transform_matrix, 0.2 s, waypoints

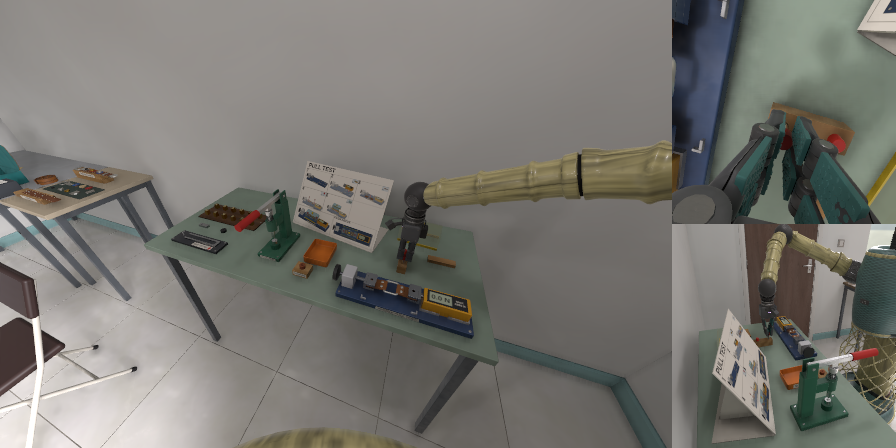R 761 -136 80, 0 1 -100, 98 -20 0, 10. Base. Camera 138 13 626, 81 13 -57, 16 -99 0
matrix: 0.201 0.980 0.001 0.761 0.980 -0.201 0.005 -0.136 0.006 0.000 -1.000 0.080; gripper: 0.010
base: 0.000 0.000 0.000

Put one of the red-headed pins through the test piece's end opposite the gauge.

matrix: 0.200 0.980 0.002 0.755 0.980 -0.200 0.004 -0.131 0.005 0.001 -1.000 0.119; gripper: 0.000
